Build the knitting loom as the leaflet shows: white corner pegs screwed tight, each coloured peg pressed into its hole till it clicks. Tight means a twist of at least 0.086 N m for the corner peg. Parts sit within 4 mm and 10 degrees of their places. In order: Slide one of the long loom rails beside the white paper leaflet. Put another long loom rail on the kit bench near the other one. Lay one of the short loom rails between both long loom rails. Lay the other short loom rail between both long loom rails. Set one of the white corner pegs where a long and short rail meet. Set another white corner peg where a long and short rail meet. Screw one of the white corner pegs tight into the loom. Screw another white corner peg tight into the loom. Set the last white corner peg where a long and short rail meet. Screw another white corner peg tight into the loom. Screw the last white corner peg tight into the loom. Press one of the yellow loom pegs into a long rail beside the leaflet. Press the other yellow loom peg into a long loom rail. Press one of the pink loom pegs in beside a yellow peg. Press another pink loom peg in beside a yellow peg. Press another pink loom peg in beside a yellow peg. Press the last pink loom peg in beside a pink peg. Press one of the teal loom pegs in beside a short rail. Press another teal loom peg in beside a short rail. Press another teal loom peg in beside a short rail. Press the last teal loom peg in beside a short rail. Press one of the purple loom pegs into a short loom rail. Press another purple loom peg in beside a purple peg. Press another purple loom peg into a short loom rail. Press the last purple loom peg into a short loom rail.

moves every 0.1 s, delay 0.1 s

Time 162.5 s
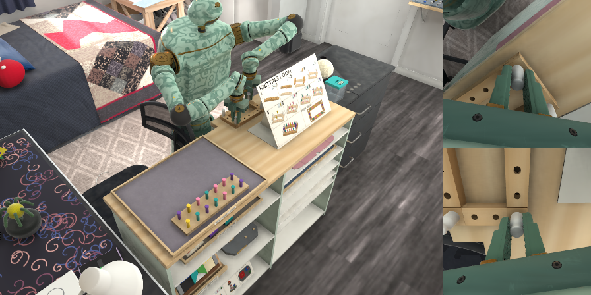C542 R507756578500600501570501428017e449713536 L525755625500600500595500469017e582678664

R500502500500555500500 L499502500500554501500
R500502501500554500500 L499502500500554500500
R500502501500553500500 L500501500500554500500
R500502501500554501500 L500501500500554500500
R500502500500554501500 L500502500500554500500
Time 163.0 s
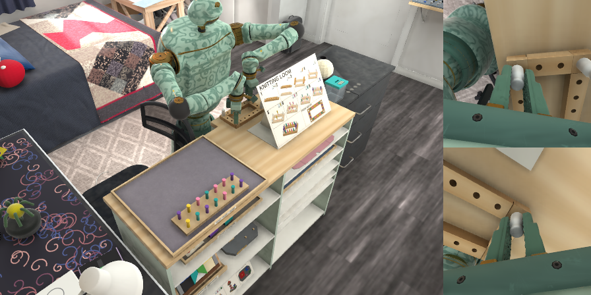C542 R507756578500600500483500401017e448705536 L526755625500600500532500405017e583685664

R500502500500554500500 L500502500500554500500
R500502500500554500500 L500501500501554500500
R500502500501554500500 L499501500501554500500
R500502500501554500500 L499502500500554500500e502517502
R500502501501553500500 L500502500500554500500
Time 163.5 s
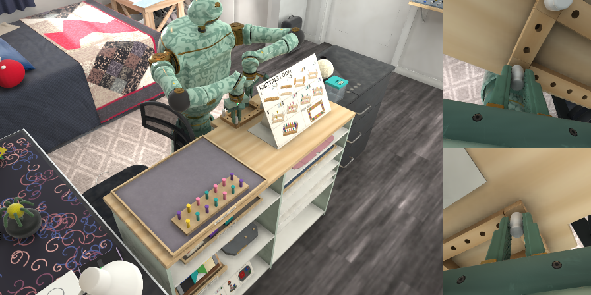C542 R507756578500600500406500465017e449695535 L525755625500600500434500425017e585693665

R500502501501553500500 L500502500501554500500
R499502501501554500500 L500502500501553500500
R499502501501554501500 L500501500500553500500
R499502501501554501500e503485504 L499501500500554500500
R499502501501554500500 L499502500500554500500
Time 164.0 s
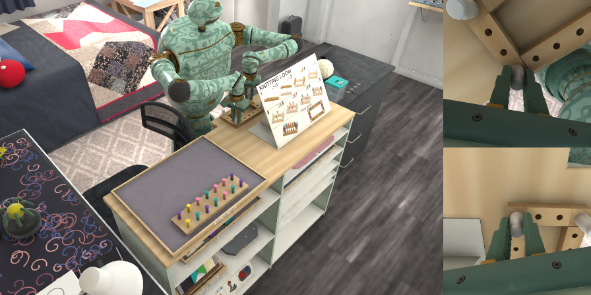C542 R507756578500600500429500570017e450684537 L526756625500600500404500528017e585705666

R499502501501554500500 L499502500500554500500
R499502501501554501500 L500501500500554500500e497518501
R499502501501550500500 L499501500500550501500
R499502501501530500500 L499502500500531500500
R499502501501510500500
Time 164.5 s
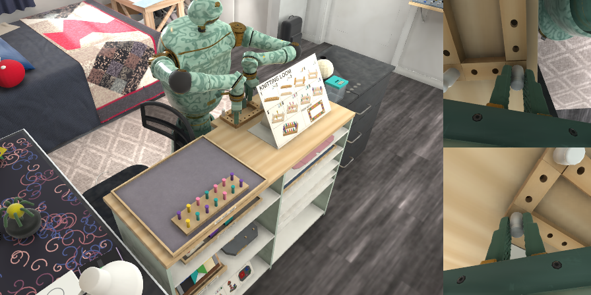C542 R507756578500600499512501599017e451676540 L526756625500600500463500593017e584713666

hold
L500501500500500500500
hold
hold
R500502502501498500510 L500501500500498500510
R500501502501493500507 L500501500500494500507
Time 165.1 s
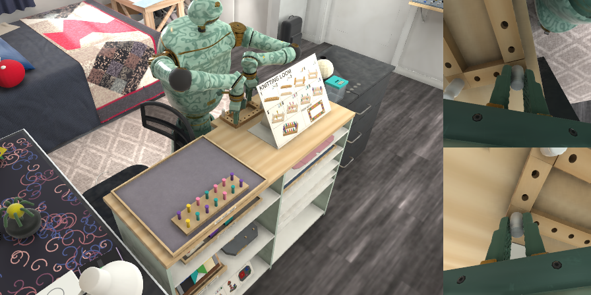C542 R507756578500600499522500598018e452675540 L526756625500600500472500596017e583714666

R500501501500475500500 L500501500500475500500
R499500500500456500500 L499501501500456500500
R499501500500447500500 L499501501500448500500
R500501500500446499500 L500501500500446500500
R500501500499446499500 L500501500500446500500
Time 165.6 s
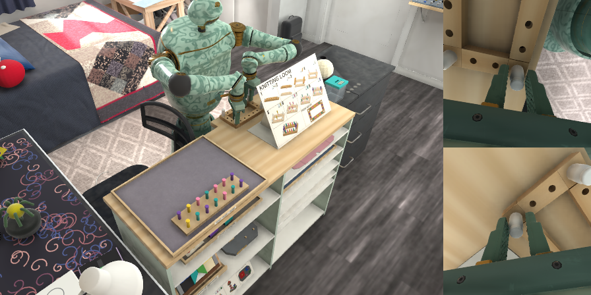C542 R507756578500600500455499589024e450683537 L525756625500600500418500558024e585706666

R500501500499446499500 L500500500500446500500e501482499
R500501500499446500500 L499500501500446500500
R499501500499447500500 L500501500500446500500
R499501500500447500500 L500501500500446500500
R499502500500446500500 L499501501500446500500
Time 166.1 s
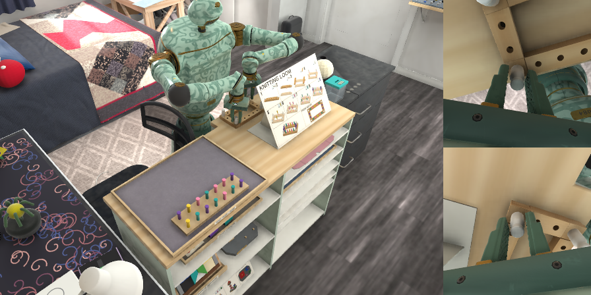C542 R507756578500600500401500517024e449691536 L526756625500600500405500468024e585698666

R500502500499446499500 L499501501500447499500
R500501500499446499500 L500501500500447499500
R499501500500446500500 L500501500500446500500
R499501501500446500500 L500501500500446500500
R500501501500446500500 L500501501500446500500e497485499
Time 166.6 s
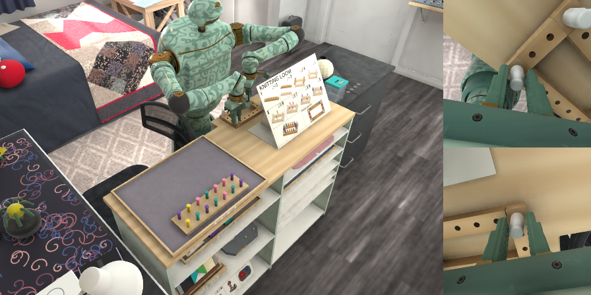C542 R507756578500600500444500417024e448702535 L526756625500600500489500401024e584687664

R500502500499447500500 L500500501500446500500
R500502500499447499500 L500500501500446500500
R499501501500446499500e499518503 L499501500500446500500
R499501500500446500500 L499501500500446500500
R500501500500446500500 L500501500500446500500
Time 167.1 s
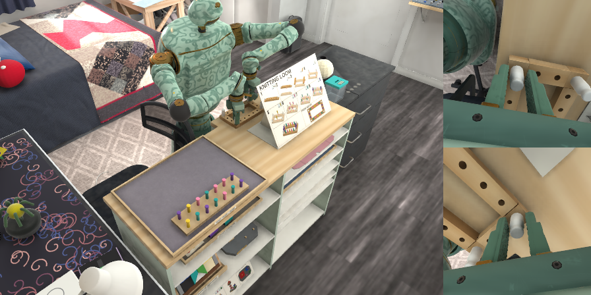C542 R507756578500600500533500406024e448710536 L526756625500600500574500432024e582680664

R500502501500446500500 L500501501500446500500
R500501500499450499500 L500501501500450500500
R499501500499470499500 L499501500500470500500
R499501500500490500483 L499501500500490500483
R500502501500500501500 L500501501500500500500
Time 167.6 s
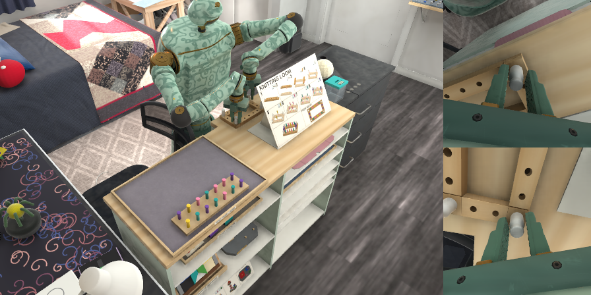C542 R507756578500600500594499467023e448718538 L525756625500600500599500515024e579672663

R500501501500506500500 L500501501500506500500
R500501501500525500500e500493498 L500501500500525501500
R500501500500544500500 L499501500500544501500
R500501500500553500500 L499501500500552500500
R500501500500554500500 L499501500500554500500
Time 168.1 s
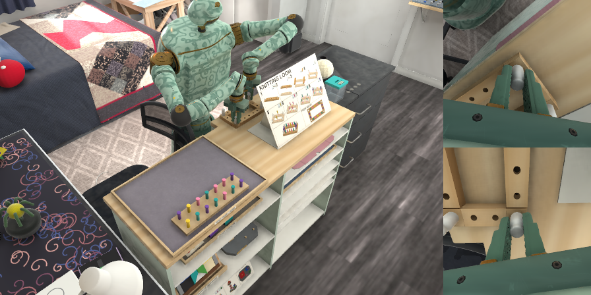C542 R507756578500600500569500428017e448713537 L526756625500600500595500469017e581677663

R500502500500554500500 L500502500500554500500e506516504
R500502501500554500500 L500502500500554500500
R500502500500553500500 L500502500501554500500
R500502500501553500500 L500501500501554500500
R500502500501554500500 L500501500500554500500
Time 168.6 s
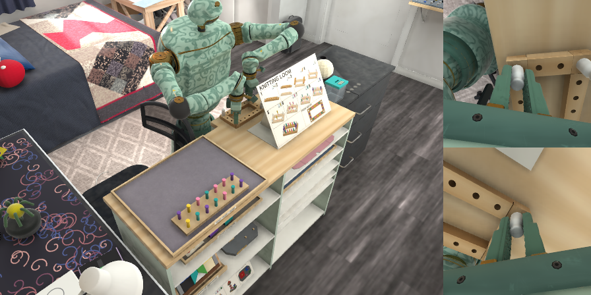C542 R507756578500600500483500401017e448705536 L526756625500600500532500405017e583684664

R500502500500554500500 L499502500500554501500e503517502
R500502500500554500500 L499502500501554501500
R500501500501554500500 L500501500500554500500
R500502500501554500500 L500502500500554500500
R500502501501554500500 L499502501500554500500
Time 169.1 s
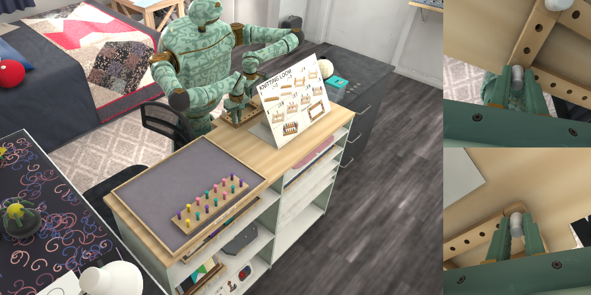C542 R507756578500600500403500475017e449693536 L526756625500600500427500432017e585695666

R500502501500554500500 L499501501500554500500
R500502500501553500500 L500501500500554500500
R499502500501553500500 L500502500500554500500e499517500
R499502501500554500500 L499502500500554500500
R499502501500554500500 L499501500500554500500
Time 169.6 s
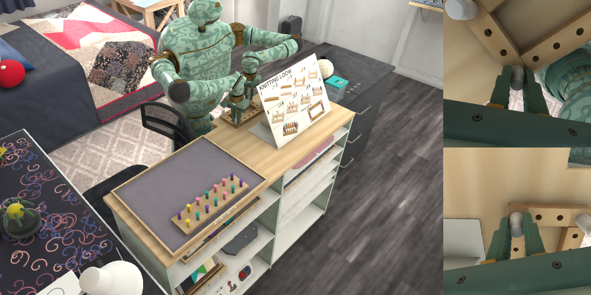C542 R507756578500600500422500562017e450686537 L526756625500600500402500518017e585703666

R499502501501554500500 L500501500500554500500
R499502501501554500500 L500502500500554500500
R499502501501550501500 L499502500500550500500e497515499
R500502501501530500500 L499501500500530500500
R500502501501510500510 L499501500500510500510
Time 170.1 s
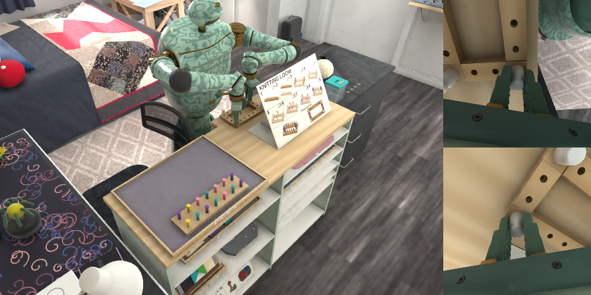C542 R507756578500600500512500599017e452676540 L526756625500600500464500593017e584712666

R500501501501500500507 L500501500500501500507
R500501501500494500500 L500501500500494500500
R499500501500475500500 L500501501500475500500
R499500501500456500500 L500501501500456500500
R500501500500448499500 L499501500500447500500
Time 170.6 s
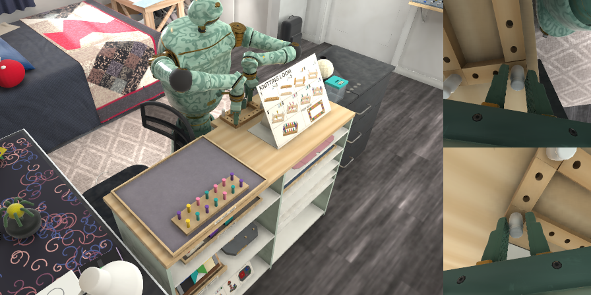C542 R507756578500600500495500600024e451678539 L526756625500600500448500586024e584709666

R500502500500446499500 L499501500500446500500e502481499
R499501500499446500500 L500500500500446500500
R500501500499446500500 L500500500500446500500
R500501500500446499500 L500501501500446500500
R499501500500446499500 L500501500500446500500
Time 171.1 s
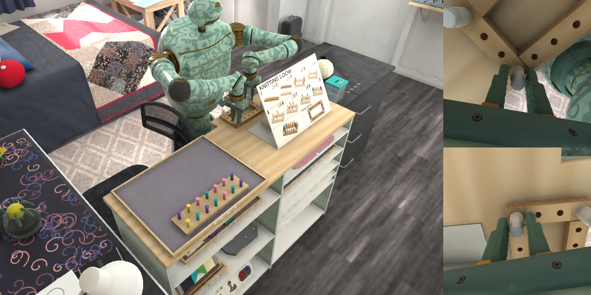C542 R507756578500600500417500555024e450686537 L526756625500600500400500509024e585702666

R499501500499446500500 L500501500500446500500
R500502501499446500500 L499501501500446499500
R500502501500446499500 L499501501500447499500e498483497
R499501500500447499500e498518499 L499501500500447500500
R499501500499447500500 L500501500500446500500
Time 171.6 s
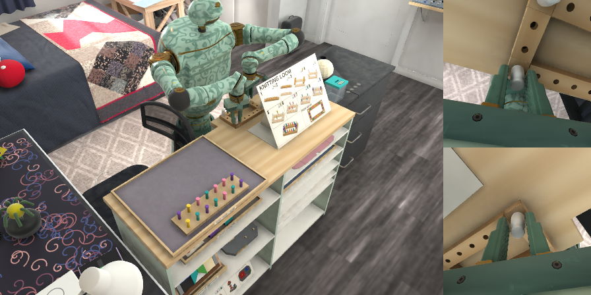C542 R507756578500600501410500456024e449696535 L525756625500600500441500419024e585693665

R500501500499446500500 L501501500500446500500
R500501500500446499500 L500500501500446500500
R499502500500446499500 L499500501500446500500
R499502500499446500500 L499501500500446500500
R500501501499446500500 L500501500500446500500
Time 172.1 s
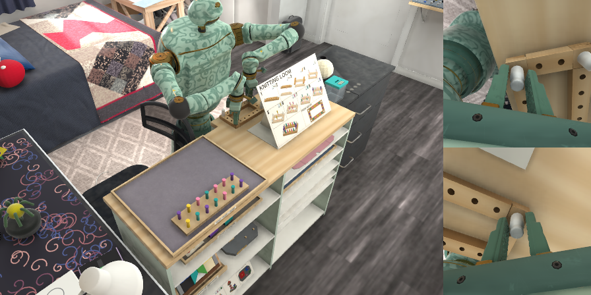C542 R507756578500600500502500400024e448708536 L525756625500600500549500413024e583682664

R500501501500447500500e501517503 L500501501500446500500
R499501500500447500500 L499501501500446500500
R499501500500446500500 L499501500501446500500
R500501500500450499500 L500501500500450500500
R500501500500469499500 L500501501500469500500
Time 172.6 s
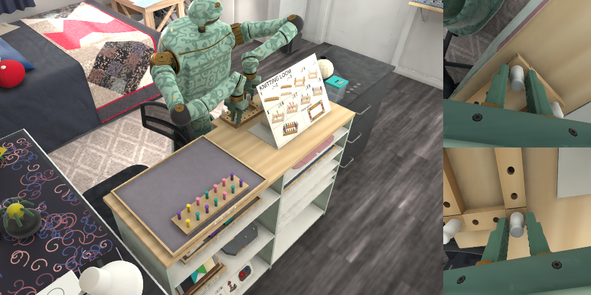C542 R507756578500600500587500451024e449718538 L525756625500600500600500498024e579672662

hold
R500502501
L500501500
R499501500500500500484 L500501500500500500484
R499501500500501500500 L500501500500501500500e502503502
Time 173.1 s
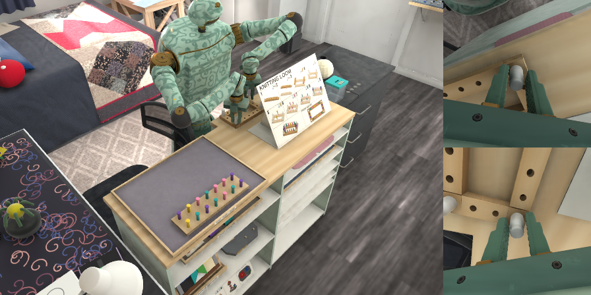C542 R507757578500600500594500467024e449719538 L526756625500600500599500516024e579672662

R500501500500506500500 L499501500500506500500e503504502
R500501501500525501500 L499501501500525500500
R500501501500544500500 L499501500500544500500
R500501500500552500500e500482496 L500502500500552501500
R500501500500554500500 L500501500500554501500
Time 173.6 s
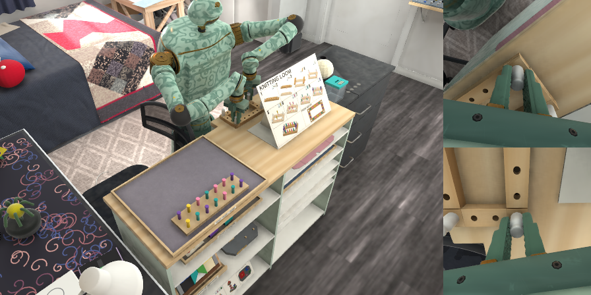C542 R507756578500600500576500435017e448715537 L525756625500600500598500479017e581676663

R500501501500554500500 L500501500500554500500
R500501500500554500500 L499502500500554500500
R500501500500554500500 L499502500500554500500
R500501501501554500500 L500502500500554500500
R500501500501553500500 L500502501501554501500
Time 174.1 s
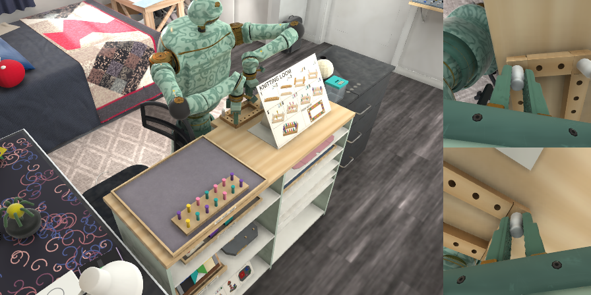C542 R507757578500600500483500402017e448705536 L526756625500600499532499405017e583685664

R500501500501553500500 L499501501501554500500
R500501500501554500500 L499502501501554500500
R500501500500554500500 L499502500501554500500
R500501500500554500500 L500502500500554500500e501516501
R500501501501554500500 L500502500500554500500
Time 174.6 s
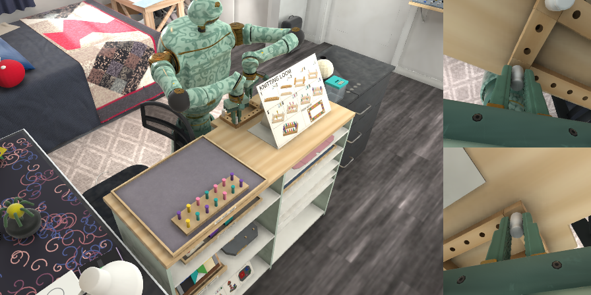C542 R507757578500600499406500465017e449695536 L525756625500600500434500425017e585693665

R500501501501554500500 L500501501501554500500
R500501501501554500500 L500501500501554500500
R500501501501554500500 L499502500500554500500
R499501501501553500500 L499502501500553500500
R499501501501553500500e501485503 L499501501500553500500e499517501
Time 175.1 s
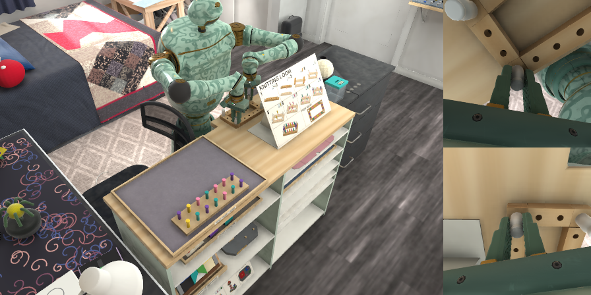C542 R507757578500600500429500571017e451684537 L526756625500600500404500528017e585704666

R500501501501554500500 L499501500500554500500
R500501501501554500500 L500502500500554500500
R500501501501550500500 L500502500500550500500
R500501501500531500500 L500501500500531500500
R500501501500510500510 L499501500500511500510
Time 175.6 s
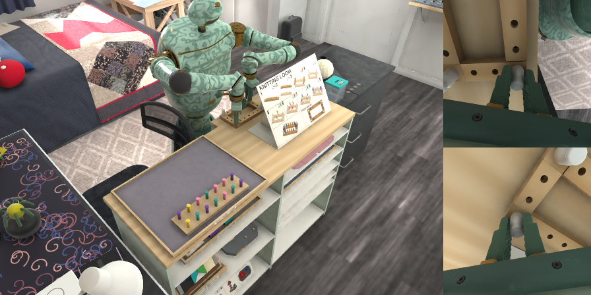C542 R507757578500600500512500599017e452677540 L526756625500600500463500593017e584712666

R500501501501500500508 L499501500500500500508
R500501500501494500500 L500501500500494500500
R500500500500475500500 L500501500500475500500
R500500500499456499500 L500501500500456500500
R499501500499448499500 L500501500500447500500
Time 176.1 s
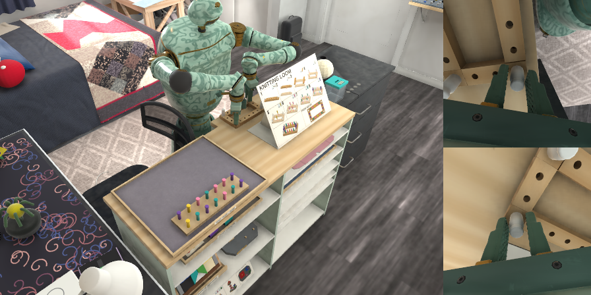C542 R507757578500600500504500600025e452678539 L526756625500600500456500590025e584711666

R499502500500446500500 L499501501500446500500e502482500
R499501500500446500500 L500501501500446500500
R500501500499446500500 L500501501500446500500
R500501500499446499500 L500500500500446500500
R500501500500446499500 L499500500500446500500
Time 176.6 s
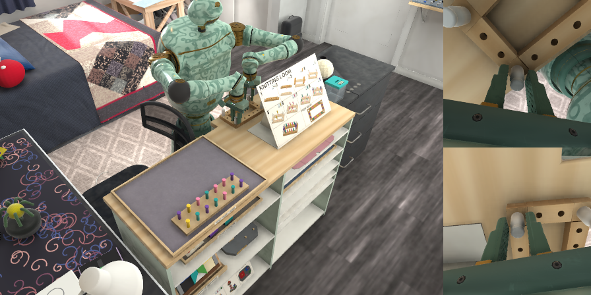C542 R507757578500600500417500555025e450687537 L526756625500600500400500509025e585702666

R499501500500446500500 L499501500500446499500
R499502501499446500500 L500501500500447499500
R500502500499447499500 L500501500500447500500
R500501500499447499500 L500501501500446500500e499484500
R499501500500446500500 L500500501500446500500
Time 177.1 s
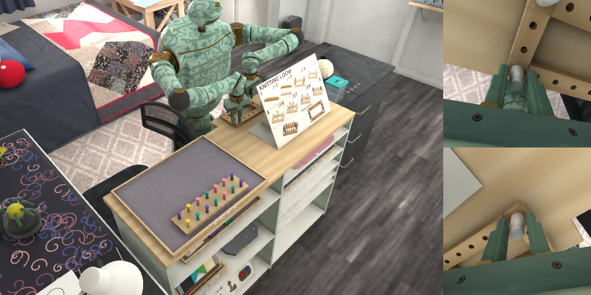C542 R507757578500600500410500456025e449697535 L526756625500600500441500419025e585692665

R499501500500446500500 L499500500500446500500
R500501500499446500500 L499501500500446500500
R499502501499446499500 L500501500500446500500
R500501501500446499500e499519502 L500501501500446500500
R500501500500447500500 L499501501501446500500
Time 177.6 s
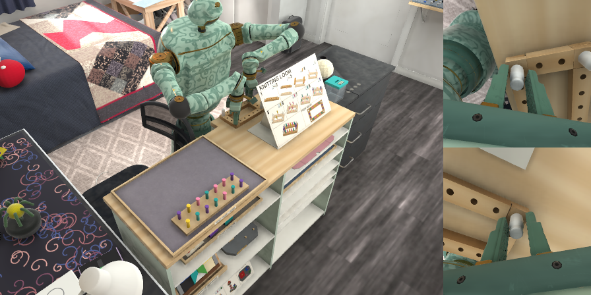C542 R507757578500600500492500400025e448706536 L526756625500600500540500408025e583683664

R499502500499447500500 L499501500501446500500
R499501500499446500500 L500501500500446499500
R500501501500446500500 L500501501500446499500e495484500
R500501501500450500500 L500500501500450500500
R500501500500469500500 L500501500500470500500
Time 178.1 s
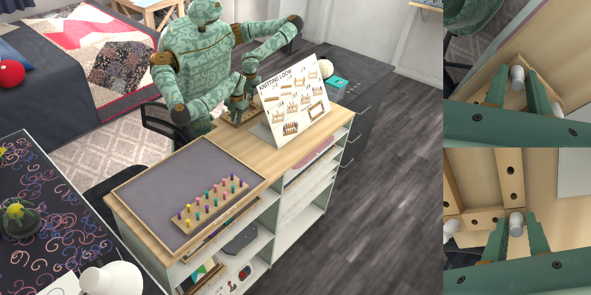C542 R507757578500600500582500442025e449716537 L526756625500600500599500488025e580675663

R499501500500490500483 L499501500500490500483
R499502500500500500500 L499501501500500500500
R500502500500506500500 L500501501500506500500
R500501500500525500500 L500501500500525500500
R500502500500545500500e500485497 L499501500500544501500
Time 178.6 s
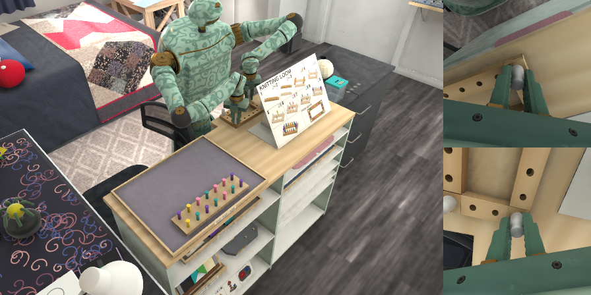C542 R507757578500600500591500459017e449717538 L526756625500600500600500507017e580674663

R500502500500553500500 L500501500500552501500
R500502501500554500500 L500501500500554500500
R500502501500554500500 L500501500500554500500
R500502500500554500500 L500501500500554500500
R500502500500553500500 L500502500500554500500
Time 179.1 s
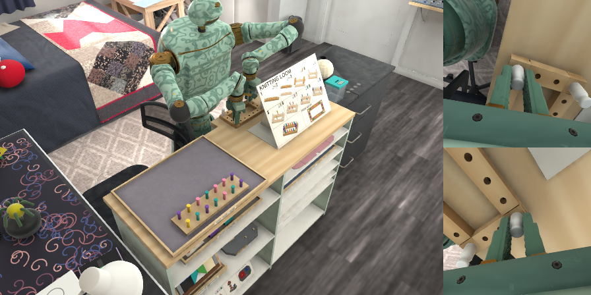C542 R507757578500600500524500403017e448709536 L526756625500600500567500426017e582681664

R500502500501553500500 L499502500500554501500
R500502500501554500500 L499501500500554501500
R500502500501554500500 L500501500500554500500
R500502500500554500500 L500502500500554500500
R500502500500554500500e501484501 L499502500500554500500e502516501
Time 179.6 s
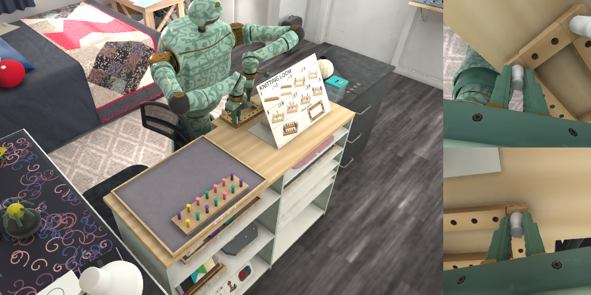C542 R507757578500600500422500438017e449697535 L526756625500600500461500408017e585691665

R500502500501554500500 L500501500501554500500
R500502500501554500500 L500501500501554500500
R500502501501554500500 L499502500500554500500
R500502501501553500500 L499502500500554500500
R500502501501553500500 L500501500500554500500
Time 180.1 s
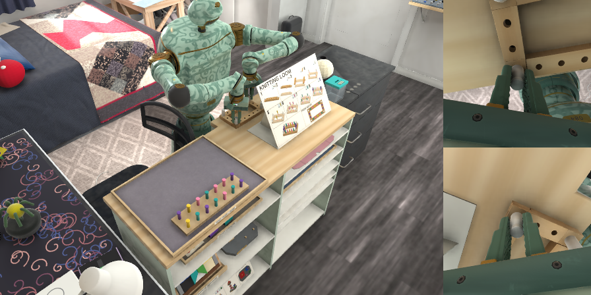C542 R507757578500600500404500526017e450690536 L526756625500600500403500477017e585699666

R500502501501554500500 L500502500500554500500e499517501
R499502501501554500500 L499502500500554500500
R499502501501554500500 L499501500500554500500
R499502501501554501500 L499501500500554500500
R499502501501550501500 L500502500500550500500
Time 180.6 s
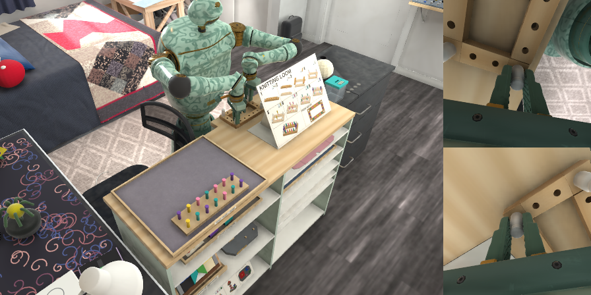C542 R507757578500600500484500599017e451679539 L526756625500600500439500579017e584710666

R500502502501531500500 L500502500500530500500
L499501500500510500500
hold
hold
R500501501501498500510 L500501500500498500510
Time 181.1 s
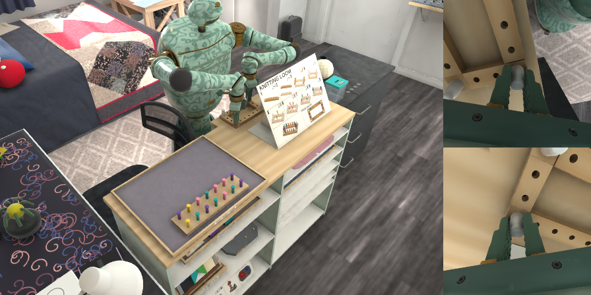C542 R507757578500600499522501598017e452676540 L526756625500600500473500596017e584713666

R500501501501494500507 L500501500500494500507
R500501501500477500500 L500501500500477500500
R500501501500459499500 L500501500500459500500e502486499
R499501500500452499500 L499501501500451500500
R499501500499451500500 L499501500500450500500
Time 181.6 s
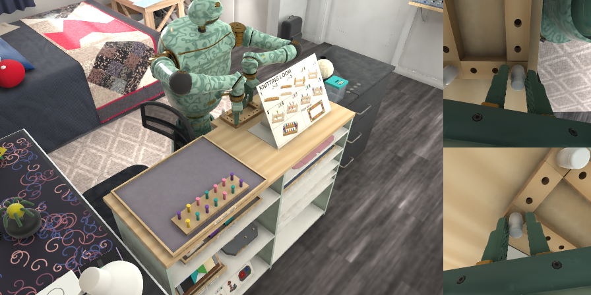C542 R507757578500600500487500599024e451679539 L526756625500600500442500581024e584710666

R499501500499451500500 L500500500500450500500
R500501500500450500500 L500500501500450500500
R500501500500450500500 L500501500500450500500
R500501500500451499500 L500501500500451500500
R500501500499451499500 L500501501500451500500
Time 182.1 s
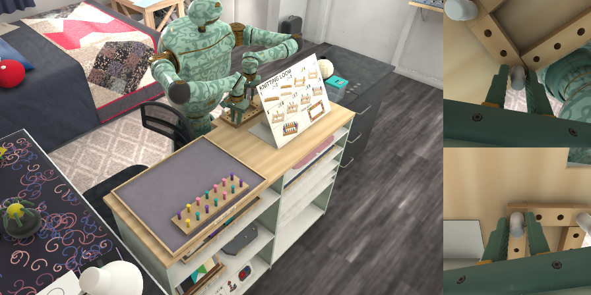C542 R507757578500600500412499547024e450688536 L526756625500600500400500499024e585700666

R499501501499451500500 L499501501500450500500e499485499
R499501501500451500500 L499501500500450500500
R500501500500451500500 L500501500501450500500
R500501500499451499500 L500501500501450500500
R500502500499450499500 L500501501500451499500
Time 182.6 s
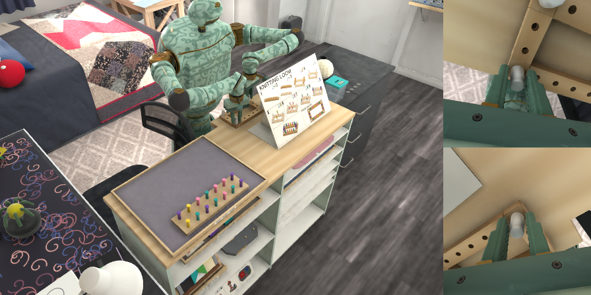C542 R507757578499600500410500456024e449697535 L526756625500600500444500417024e585692665

R499502500500450500500 L500500501500451499500
R499501500500451500500 L500500500500450500500
R500501500500451499500 L500501500500450500500
R500501501500451499500e500516502 L499501501500450500500
R499501501499451500500 L499501500500450500500
